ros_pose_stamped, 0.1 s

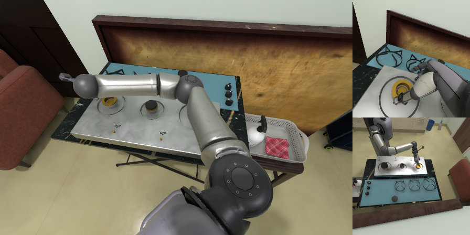R 631 -92 876, 47 22 -85, 42 -91 -1, 53, tips 12 -5 104, 12 83 105, 5 36 62, -8 34 55. Base. Head -40 55. Camera 106 -48 1295, 44 -37 -82, -64 -77 0
pose: {position: {x: 0.6307, y: -0.0916, z: 0.8756}, orientation: {x: -0.940, y: -0.207, z: -0.263, w: 0.061}}
gripper: {position: 0.0526}
thumb: {thumb_x: 0.0125, thumb_y: -0.0052, thumb_z: 0.1044}
index: {index_x: 0.0123, index_y: 0.0835, index_z: 0.1054}
middle: {middle_x: 0.0054, middle_y: 0.0364, middle_z: 0.0623}
ring: {ring_x: -0.0081, ring_y: 0.0339, ring_z: 0.0555}
base: {forward: 0.0000, left: 0.0000, turn_left: 0.000}
head: {pan: -0.698, tilt: 0.960}

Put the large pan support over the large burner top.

pose: {position: {x: 0.6296, y: -0.0920, z: 0.8763}, orientation: {x: -0.940, y: -0.207, z: -0.263, w: 0.061}}
gripper: {position: 0.0528}
thumb: {thumb_x: 0.0126, thumb_y: -0.0052, thumb_z: 0.1044}
index: {index_x: 0.0124, index_y: 0.0833, index_z: 0.1054}
middle: {middle_x: 0.0054, middle_y: 0.0362, middle_z: 0.0618}
ring: {ring_x: -0.0081, ring_y: 0.0339, ring_z: 0.0549}
base: {forward: 0.0056, left: 0.0045, turn_left: 0.000}
head: {pan: -0.696, tilt: 0.960}
